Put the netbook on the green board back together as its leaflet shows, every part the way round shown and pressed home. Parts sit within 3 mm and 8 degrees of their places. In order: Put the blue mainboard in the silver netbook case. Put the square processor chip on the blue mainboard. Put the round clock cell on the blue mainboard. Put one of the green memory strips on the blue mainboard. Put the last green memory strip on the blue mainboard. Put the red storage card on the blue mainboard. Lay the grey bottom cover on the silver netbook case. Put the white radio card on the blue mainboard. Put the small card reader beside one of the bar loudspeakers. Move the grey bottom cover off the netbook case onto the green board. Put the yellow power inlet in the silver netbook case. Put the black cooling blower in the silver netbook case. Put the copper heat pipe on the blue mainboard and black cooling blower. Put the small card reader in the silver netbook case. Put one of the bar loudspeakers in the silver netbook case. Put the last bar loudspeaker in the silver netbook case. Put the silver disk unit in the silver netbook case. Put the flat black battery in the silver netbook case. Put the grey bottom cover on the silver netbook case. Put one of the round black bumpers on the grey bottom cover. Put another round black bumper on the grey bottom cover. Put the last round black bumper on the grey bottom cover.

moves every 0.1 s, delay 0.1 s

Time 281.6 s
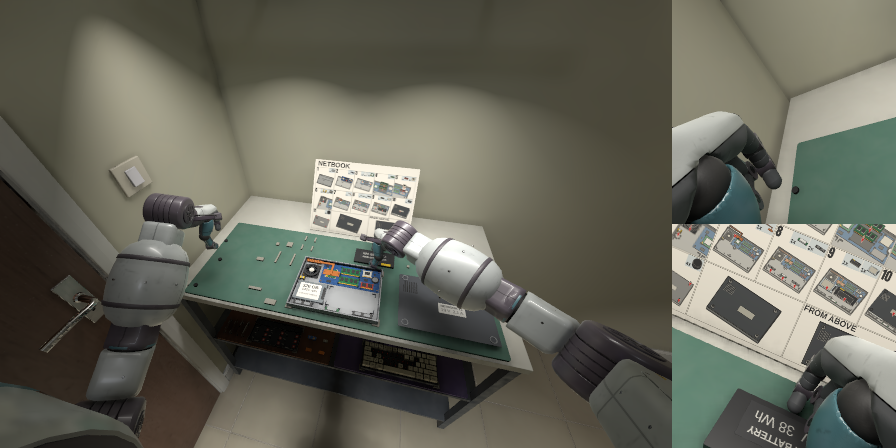C541 R538675406479598504522501598036t523519641i523597643m509554593e614611287 L400645401499600507521507402040t522484646i522401647m508446593e394645272 E513541

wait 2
R500503500t501504494i501497495
R500504500t501505491i502495492
Rt501505493i501495494
Rt499503502i500495501
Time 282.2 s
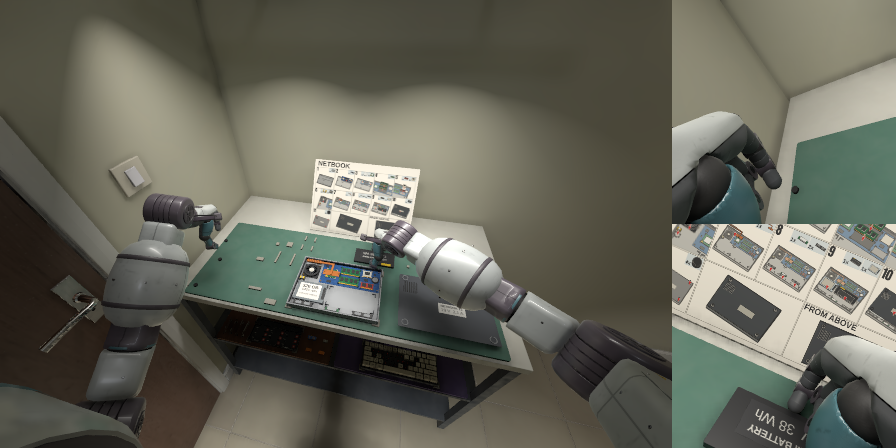C541 R538675407479598503522502598034t524521636i524598638m509554593e614611287 L400645401499600507521507402040t522484646i522401647m508446593e394645272 E513541

Rt499509502i501486500m500500497
Rt500517499i503479496m500499496
Rt500521496i503479494m500500496
Rt501522494i503479493m500500496
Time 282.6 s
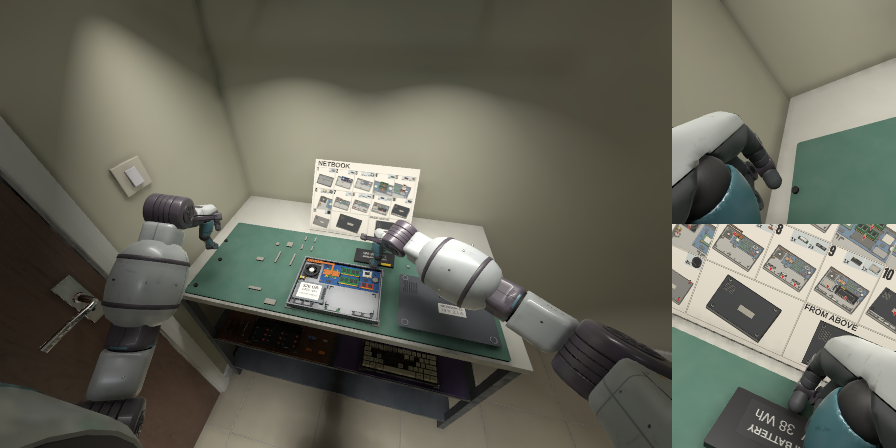C541 R538675407479598503522502598034t524520639i524595640m509554589e614611288 L400645401499600507521507402040t522484646i522401647m508446593e394645272 E513541

Rm500500496
Rm500500496
Rm500500496
R499502499
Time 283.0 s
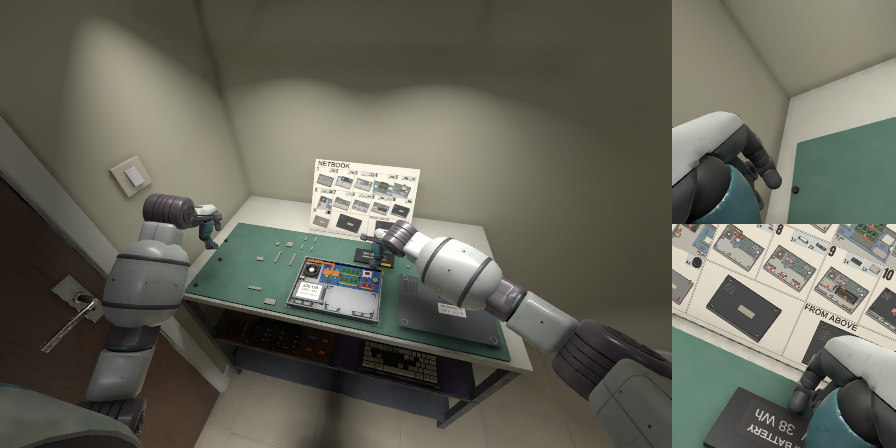C541 R538675407479598503522502598033t524521639i523595640m509554584e614611287 L400645401499600507521507402040t522484646i522401647m508446593e394645272 E513541

R499501499m500500496
R500499499
R500498500
R499497500m500502498
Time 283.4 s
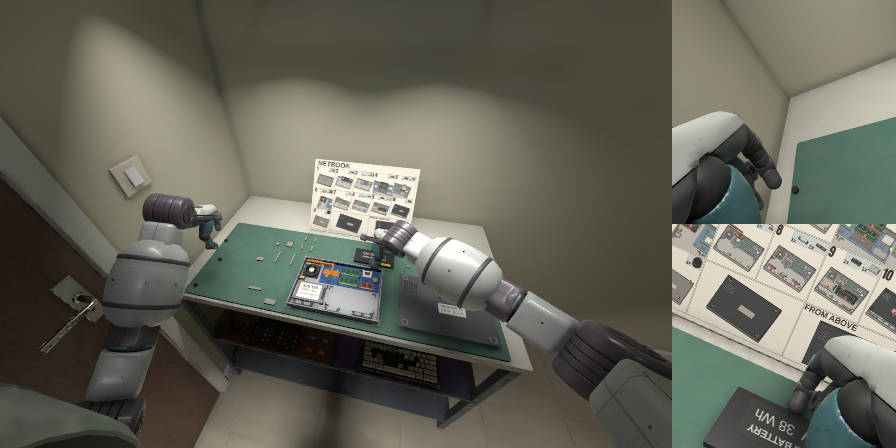C541 R538675406479598503522501598033t524521639i523595640m509554580e614611287 L400645401499600507521507402040t522484646i522401647m508446593e394645271 E513541

R499496500e502496501
R500494500
R501492500
R500490498500498500500
